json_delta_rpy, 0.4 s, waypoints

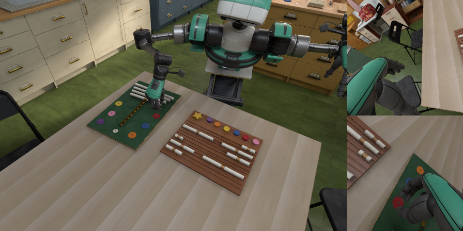R 502 -301 91, -20 6 -98, 95 -24 -21, 17, tips 14 31 124, 24 63 125, 7 62 125, -10 40 66, -22 39 60. L 454 366 318, 0 0 -100, -98 -18 0, 96, tips 15 12 123, 21 -106 124, 4 -106 125, -13 -107 122, -28 -104 102. Base. Camera 1214 -52 760, -69 -17 -70, -26 97 2

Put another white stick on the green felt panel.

{"right": {"position": {"x": 81.0, "y": 122.9, "z": 2.6}, "rotation": {"roll": -1.4, "pitch": -5.9, "yaw": -1.1}, "thumb": {"thumb_x": 0.2, "thumb_y": 0.2, "thumb_z": 0.0}, "index": {"index_x": 0.0, "index_y": 0.1, "index_z": 0.0}, "middle": {"middle_x": 0.0, "middle_y": -0.5, "middle_z": 0.0}, "ring": {"ring_x": 0.0, "ring_y": -0.1, "ring_z": 0.0}, "little": {"little_x": 0.2, "little_y": 0.0, "little_z": 0.1}}, "left": {"position": {"x": -0.1, "y": 0.3, "z": -0.6}}, "base": {"forward": -0.1, "left": 0.0, "turn_left": 0.0}}
